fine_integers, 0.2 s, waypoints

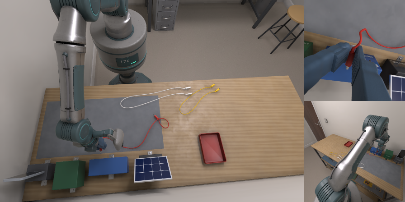R 652 -249 109, 9 10 -99, 24 96 12, 10. Base. Camera 815 -99 852, -37 17 -91, 33 94 4
65159,-24908,10910,3855,30309,1661,1006,0,0,0

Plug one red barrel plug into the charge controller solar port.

65173,-21435,9145,3943,30618,2145,543,-8,-21,-1
